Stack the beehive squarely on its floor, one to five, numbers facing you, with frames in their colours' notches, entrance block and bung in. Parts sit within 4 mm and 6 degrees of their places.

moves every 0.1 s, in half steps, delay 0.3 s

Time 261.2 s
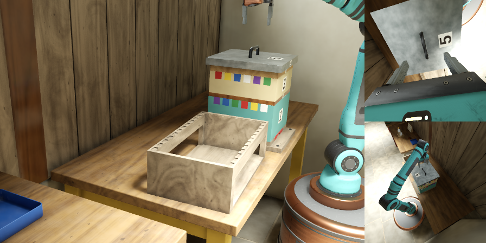C518 R576527664501600498590498456090

hold
hold
hold
hold
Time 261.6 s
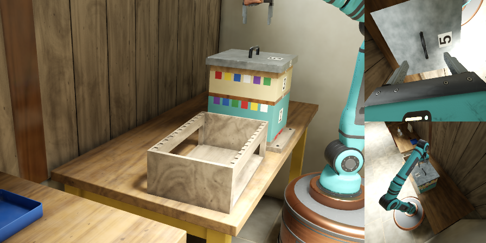C518 R576527664501600498590498456090

hold
hold
hold
hold
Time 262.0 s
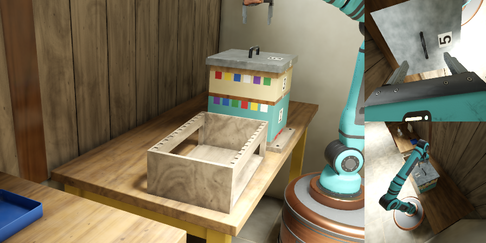C518 R576527664501600498590498456090

done
